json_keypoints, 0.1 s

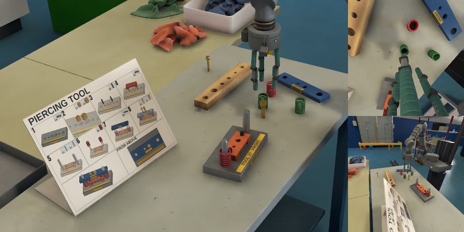R 472 77 117, 0 1 -100, -33 -94 -1, 54. Base. Camera -315 1513 1081, 53 -65 -55, -80 -59 -8
{"arm": {"points": [472.3, 75.7, 237.3, 484.5, 111.8, 117.6, 460.0, 41.9, 117.0]}, "base": [0.0, 0.0, 0.000]}

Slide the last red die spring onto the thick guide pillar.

{"arm": {"points": [481.1, 28.2, 221.1, 497.4, 62.1, 101.3, 465.1, -4.6, 101.0]}, "base": [0.0, -0.1, 0.000]}
